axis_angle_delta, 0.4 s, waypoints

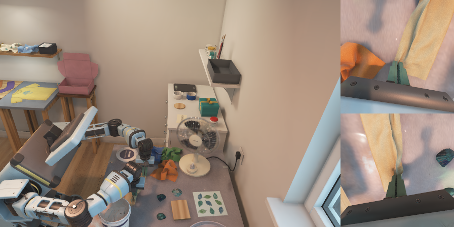R 623 -73 47, 0 14 -99, 100 0 0, 2. L 656 108 14, 0 -14 -99, -100 1 0, 4. Base. Camera 786 -988 1129, 0 86 -52, 100 3 6

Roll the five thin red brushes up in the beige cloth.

right position: 0.0 0.0 0.1; rotation: 0.19 -0.65 0.73 0.3; gripper: 0.4
left position: -0.1 0.0 0.1; rotation: 0.20 -0.98 -0.02 0.3; gripper: 0.1
base: 0.0 0.0 0.0
